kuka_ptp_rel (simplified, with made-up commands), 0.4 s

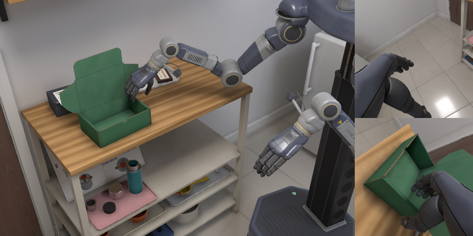R joints 26 51 -15 68 15 -75 -34, 661 -374 101, 11 -33 -94, 95 30 1, 57, tips 15 11 125, 21 84 126, 4 81 126, -12 83 122, -28 87 110. L joints 65 37 -60 128 35 -98 36, 429 221 136, 6 -22 -97, -99 -15 -3, 96, tips 15 12 123, 21 -106 124, 4 -106 125, -13 -107 122, -28 -104 102. Torso joints 578. Base. Camera 1066 1001 994, -31 -75 -58, -92 40 -2

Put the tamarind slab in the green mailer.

R: PTP_REL {A1 5.52, A2 -7.07, A3 1.42, A4 19.31, A5 -2.33, A6 -11.35, A7 2.28}
R: GRIP(85.0)
R: SET_thumb({thumb_x 0.0, thumb_y -4.3, thumb_z 0.0})
R: SET_index({index_x 0.0, index_y 3.9, index_z 0.0})
R: SET_middle({middle_x 0.0, middle_y 8.6, middle_z -0.9})
R: SET_ring({ring_x 0.0, ring_y 5.5, ring_z -0.3})
R: SET_little({little_x 0.1, little_y 3.8, little_z -1.6})
L: PTP_REL {A1 -0.07, A2 0.03, A3 -0.01, A4 -0.09, A5 -0.03, A6 0.04, A7 0.02}
